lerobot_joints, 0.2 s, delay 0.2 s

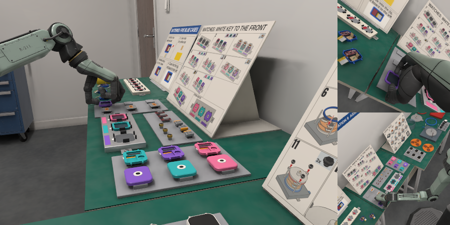R joints -63 5 101 -25 -79 43, 378 425 813, 0 0 -100, 95 32 0, 23, tips 22 26 129, 23 84 131, 8 52 89, -13 48 79. Torso joints 672. Camera 709 -461 1050, -12 95 -28, 99 12 -3
{"j1.pos": -62.7, "j2.pos": 5.1, "j3.pos": 101.0, "j4.pos": -25.0, "j5.pos": -78.9, "j6.pos": 43.2, "grip.pos": 20, "thumb_x.pos": 22.1, "thumb_y.pos": 26.4, "thumb_z.pos": 129.2, "index_x.pos": 22.7, "index_y.pos": 83.7, "index_z.pos": 130.9, "middle_x.pos": 8.1, "middle_y.pos": 52.3, "middle_z.pos": 89.4, "ring_x.pos": -13.3, "ring_y.pos": 48.3, "ring_z.pos": 79.3, "t1.pos": 671.6}

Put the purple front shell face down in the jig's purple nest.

{"j1.pos": -62.6, "j2.pos": 5.1, "j3.pos": 102.1, "j4.pos": -24.9, "j5.pos": -79.9, "j6.pos": 42.6, "grip.pos": 6, "thumb_x.pos": 23.1, "thumb_y.pos": 31.4, "thumb_z.pos": 127.2, "index_x.pos": 23.5, "index_y.pos": 77.4, "index_z.pos": 128.3, "middle_x.pos": 8.2, "middle_y.pos": 52.4, "middle_z.pos": 83.5, "ring_x.pos": -13.3, "ring_y.pos": 48.4, "ring_z.pos": 73.6, "t1.pos": 671.6}
